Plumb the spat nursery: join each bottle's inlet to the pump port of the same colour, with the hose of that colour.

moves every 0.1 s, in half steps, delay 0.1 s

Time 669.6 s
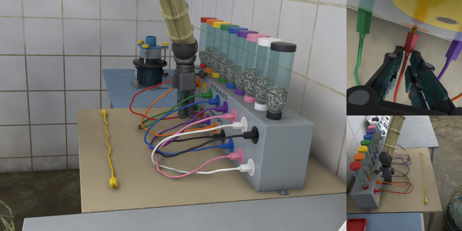C518 R519613595508600502524500403016e477469520

R521502506
R525502506
R529504507
R531504507
R529504507
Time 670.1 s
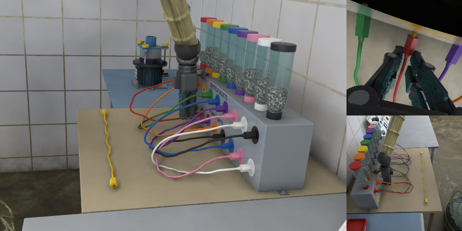C518 R521614595507600502525500403016e477472520

hold
hold
hold
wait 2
R516498503
hold
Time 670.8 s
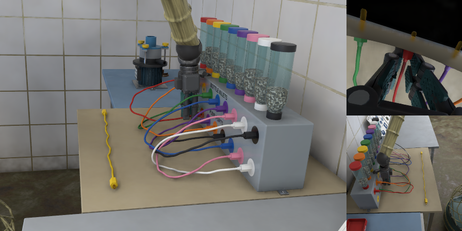C518 R522614596507600501524500403015e477472520

hold
R510498502
R504498499503500496510
R502498498
hold
hold
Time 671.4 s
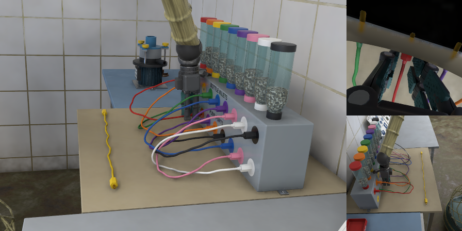C518 R522614596508600502525500403026e477471520

R498500502500500498500
R496502501501500492500e496488510
R494502499502500486500e493478517
R492502499503498484500
R494500499505498485500
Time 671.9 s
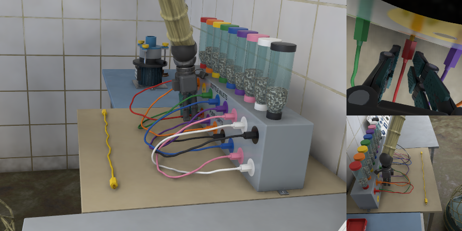C518 R522615596514599503524500403026e476468522

R496500499
hold
hold
R500500498500500500474
R498500500
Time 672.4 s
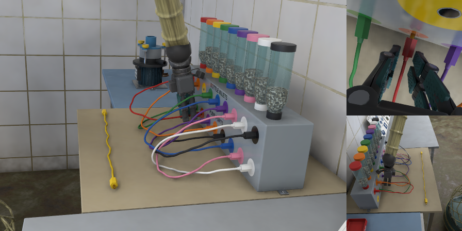C518 R521615595521598506525500403026e474464526

hold
hold
hold
hold
R502496502497502508500
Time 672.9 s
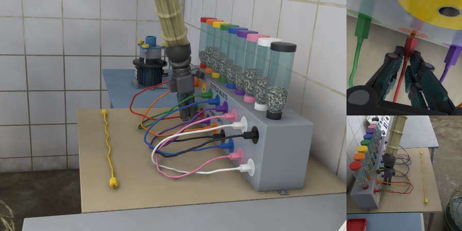C518 R521615595521598506525500403015e474464526

R504492503496504513500
R510494504498502510500
R516498503
R520498503
R523498506500502500500
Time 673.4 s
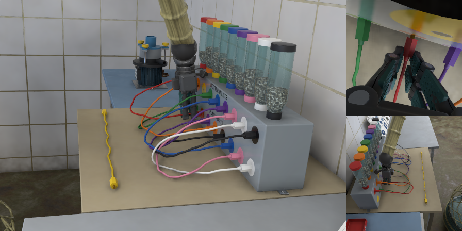C518 R521614596514599503524500403015e476468522

R528498505
R532498505
hold
R526498502
hold
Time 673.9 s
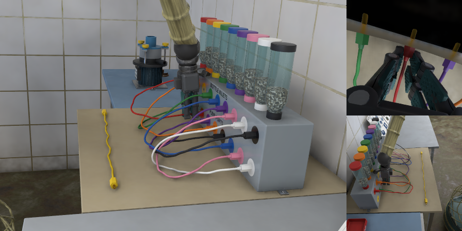C518 R523614596512599503524500403014e476470522

hold
R516500503
R508500501
R504500501
R504500501501500496515
hold
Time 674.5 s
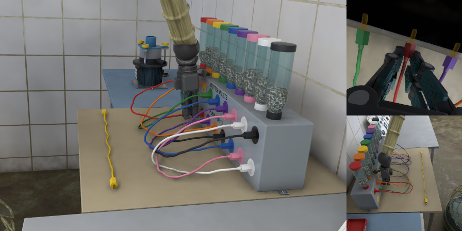C518 R523614596513599503523500403014e476469522

R504500501
R500500500
R498496500
R492480499
R484460497e496462487
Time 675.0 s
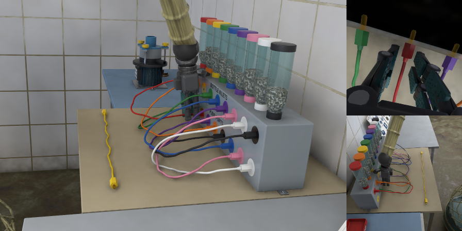C518 R523614596514599503523500403030e476468523

R471436493e494442477
R459418489e486418475
R451412492500498500500
R448418498500492502500
R451438502498480502500
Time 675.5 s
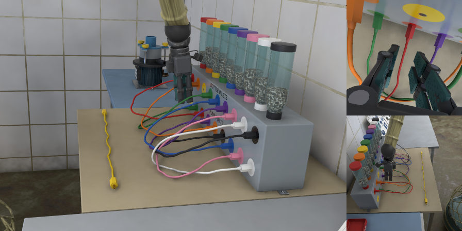C518 R516599594515599504523500403030e473450519

R457458505498468502500e494470475
R454472509497464504500
R450478510497464504500
R443486513498464502500
R439496514498464502540
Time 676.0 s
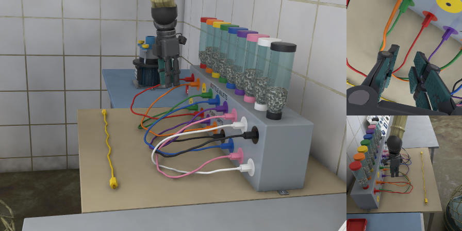C518 R503585596512599506546499411030e470440514

R439506514498462502500e502504500
R443512513498462502500
R441518513497464504500
R439522512498464502500
R441522515498464502500
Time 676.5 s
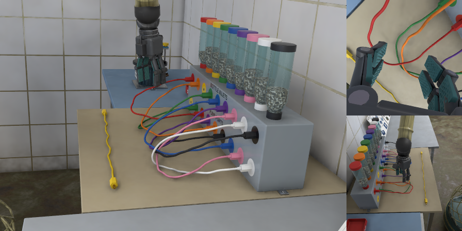C518 R486586599508599507576498435070e469440516

R443522513498464502500e504518513
R443524511500464502500
R443524511500464502500
R443524513498464502500
R443526513498464502500e502522523
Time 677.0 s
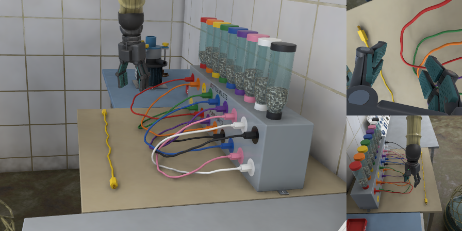C518 R470593603505600508593498464070e470444521

R443526513498464502500e502524523
R445528511498464502500
R446530509498464502500
R447530512500464502500
R451534512500464502500
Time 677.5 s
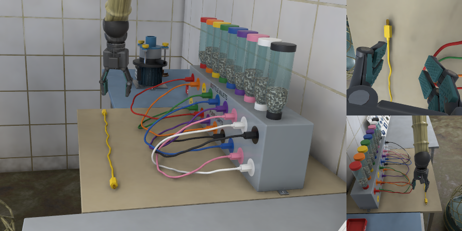C518 R455601606501600506600499498070e469449529

R460540510498468502500e501536529
R475544504498482500500e502538525
R486542502500494500500
R494526501
hold
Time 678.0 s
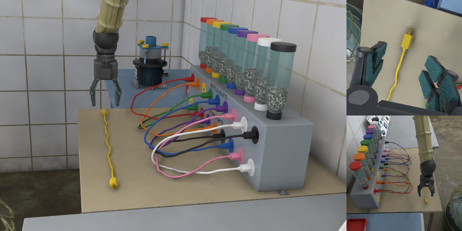C518 R446611608499600505598500520070e469458537

R500500500
hold
R500502500500500500460
R500510500500500500460
R500522500500500500463
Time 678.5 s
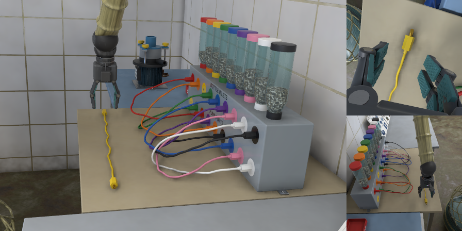C518 R446613608499600505598500521056e469459537

R500528500
R500528500
R498528500
R498526500e504524503
R500516500e505514497
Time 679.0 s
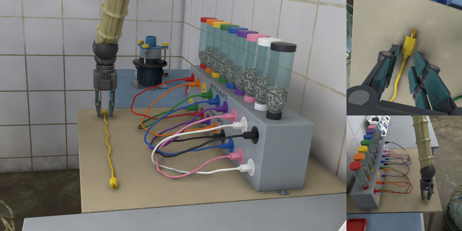C518 R445620608499600505598500520028e469464540

hold
hold
R498500500500500500486
R500500500
hold
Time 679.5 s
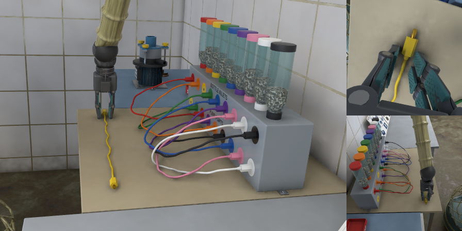C518 R446622608499600505598500521028e470466540

hold
R500496500
R498480500
R502458502500502500500
R514442512500512500500
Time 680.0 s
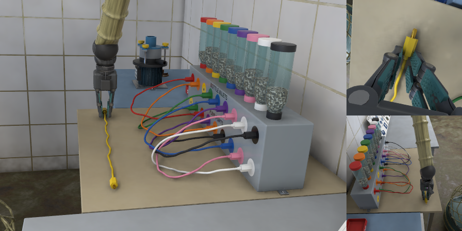C518 R446619608499600505598500520017e470465539

R527434523500522500490e500462478
R536440530500532500500e499468482
R539450533500536500500e498478489
R539456533500538500500
R535458532500538500500
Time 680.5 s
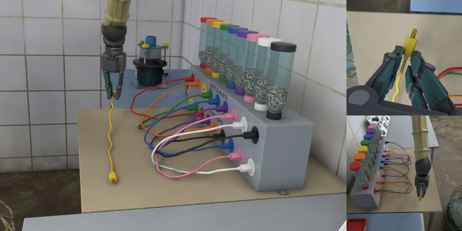C518 R454604615500600506600500495017e469455535

R533462532500536500500
R531468531498536500500
R533474532498538500500e492490513
R531478531498538498500e493496515
R529480531498536498500e490496523
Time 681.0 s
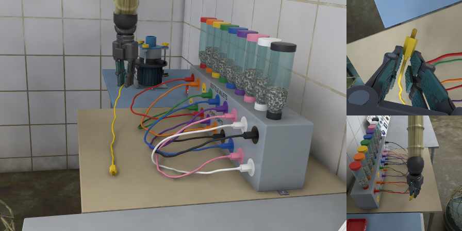C518 R462595623502600504593500464016e467451537

R529482531494534497500e482492536
R529486533489534494500e478498547
R527490533483532491500e475506557
R527492531483532491500
R530492529483532491500
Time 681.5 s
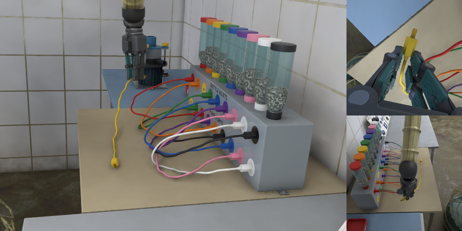C518 R470591631506600495576492436016e462450547

R532490529482530489500
R532492529480530487500
R533494532480530485500
R535496532480528485500e470540560
R538496528480526485500e484560546
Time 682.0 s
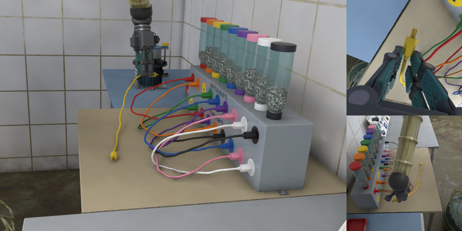C518 R479589639512596475553473420016e454455564

R540496527480526485500e492576539
R548496528477524482500e487592540
R556500529475520482500e479606543
R556514517477516482500e471602544
R553530497482512485500
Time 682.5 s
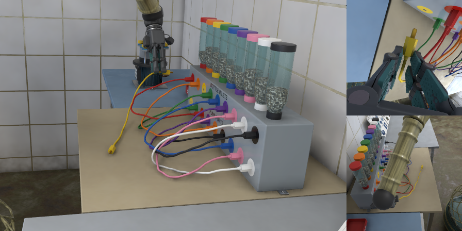C518 R493588648517585451526448419016e449477576

R542552466489506490500
R534570443
R529582432
R525580435e530534466
R520562451
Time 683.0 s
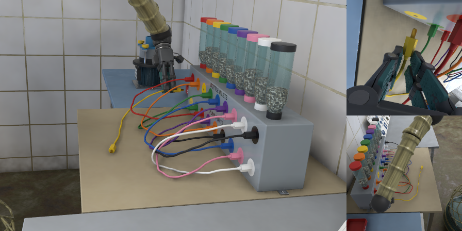C518 R503605636519581444519441421016e449493577

R518542466
R509520485
hold
R500498500
hold
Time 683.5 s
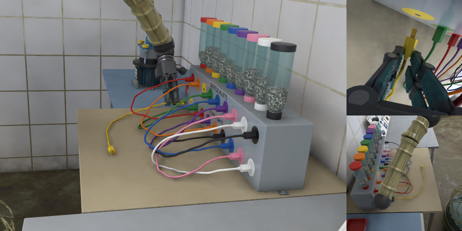C518 R506613630520581444519441421016e452498573

hold
R506500503
R511500506
R513502508
R513502508
R511500506
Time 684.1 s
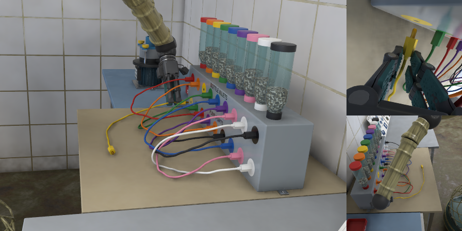C518 R508613631519581444519441421016e451500573

R510498504
R510500502
R510500502
R512500504500500498500
R515500505501498496500
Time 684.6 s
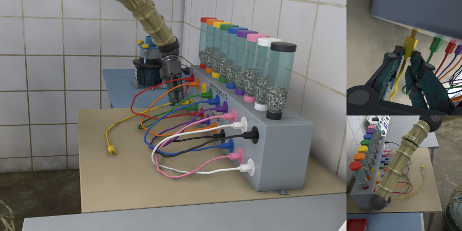C518 R511613632519581444519441421017e450503575

R518500503501496494500
R524500504503494494500
R524498504503494492500
R530496503
R536496504
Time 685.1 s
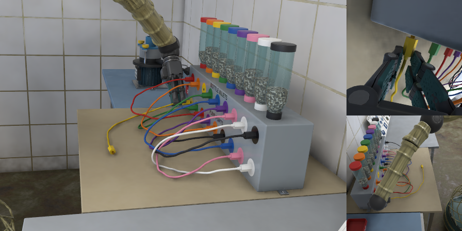C518 R512613632522581445519441421017e449504575

R540496504
R538496504501494492500
hold
hold
R518498501
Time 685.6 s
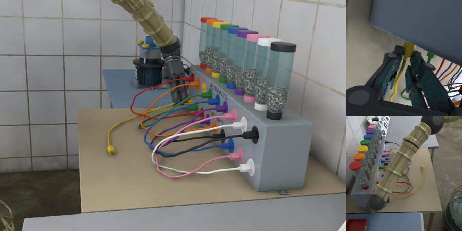C518 R514613633522580445520441422017e449506576

R508500501
R504500501e510488491
R504500499501498496513e507498495
R504500499
hold
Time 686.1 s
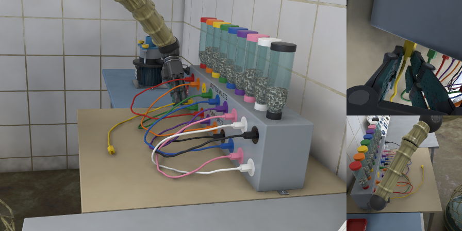C518 R514613633525580446519441422020e450504575

hold
R498496502
R490484509
R481468519
R470446534
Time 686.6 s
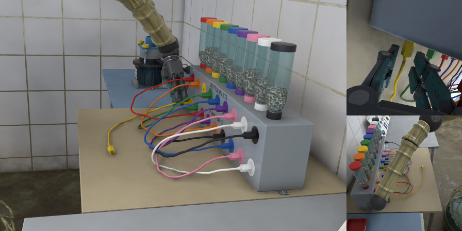C518 R513612633525580446519441422030e450502575

R462428545
R458420548e489452518
R456420547e495460507
R456418546
R454424533502504500500e495448505
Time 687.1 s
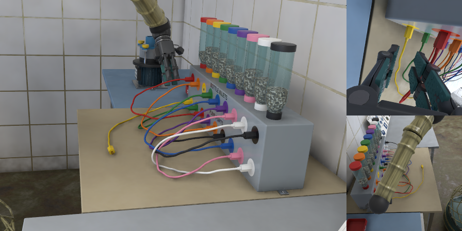C518 R503593645526580446519441421030e447489579

R458442499504512499500e513440482
R464468460509524495500e534436453
R471488426513530496500
R474498409515534496500
R473504404515536496500e550442415
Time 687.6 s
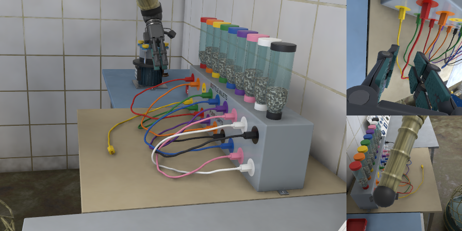C518 R493581641521583448506446416030e453472571

R471506406513534496500e546452414
R471512406513534496500e533444420
R473518404515536494540
R473520406515536494500
R473524406513534496500e527468421
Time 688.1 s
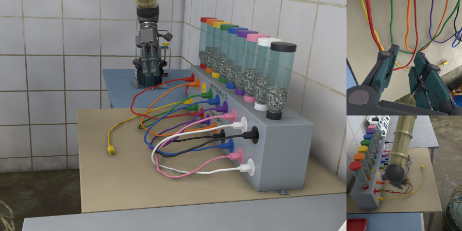C518 R485583616511589455476459412030e463456550

R472526408513534496500e527476421
R473528406515536496500e523474421
R472526408515534494500e519474424
R472526408513534494500e516480426
R472524412513534496500e514480427
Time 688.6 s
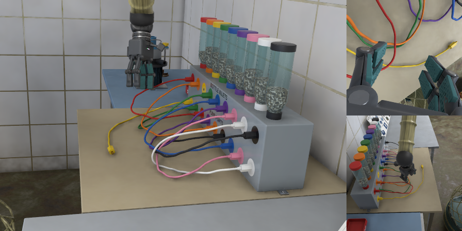C518 R478590591503594466447473420070e469448530

R472526410513534496500e512480429
R474524411513532494500e507478434
R472524410515532494500e505480434
R472524412515532494500e504484436
R474524413513532494500e501484441
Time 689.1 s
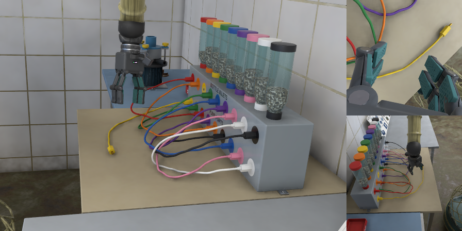C518 R470597567500598479423486437070e471442511

R474526413513534496500e501488445
R473524419513530496500e504498438
R471520453508518499500e519538406
R476516484504508503500e530586369
R493508491502506500500e524608352
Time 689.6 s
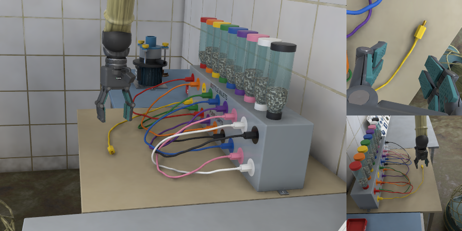C518 R462604546500600490409496458070e473443492

R509502481503506496500e509608347
R507500483503506496500e498594374
R500504490502504498500e494580410
R497504493502504498500e492572428
R500506490500506498500e489568431
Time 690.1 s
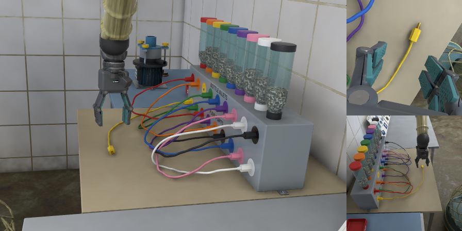C518 R462605543500600493407498463070e475468458

R498506486502506498500e485564441
R496506487502504498500e486552449
R495506491502504498500e485548453
R497506491502504498500e485548455
R498516489502504498500e487540469
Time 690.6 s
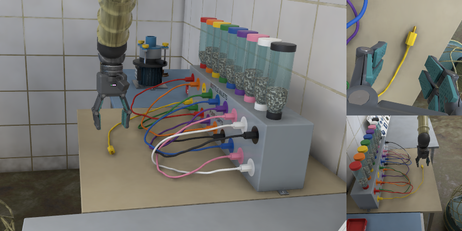C518 R462607539501600494405499468070e472484442

R498532488e492534485
R497532491e497524493
Re500506502
hold
hold
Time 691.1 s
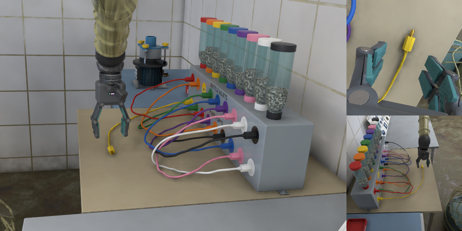C518 R461612537502600495405500469070e470492438

R498512500500500500460e497522495
R498524500500502500460e495536493
R498532500500502500460e495542495
R500530500e496534499
R498530500e496532499
